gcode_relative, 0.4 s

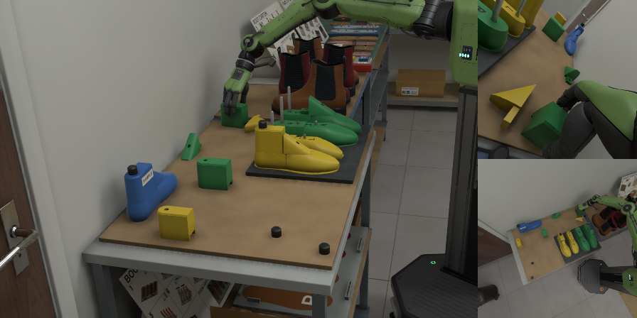R 448 -660 68, 5 -16 -99, 95 31 0, 58, tips 15 10 124, 23 83 125, 6 83 126, -10 40 66. Base. Camera 1711 798 746, -60 -69 -41, -74 67 -7

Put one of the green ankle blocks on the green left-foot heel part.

G91 G1 X-0.2 Y0.2 Z-1.9 A0.0 B0.0 C0.0 S56.1
M100 (thumb) 0.0 3.1 0.0
M100 (index) 0.0 -2.6 0.0
M100 (middle) 0.0 -2.6 0.0
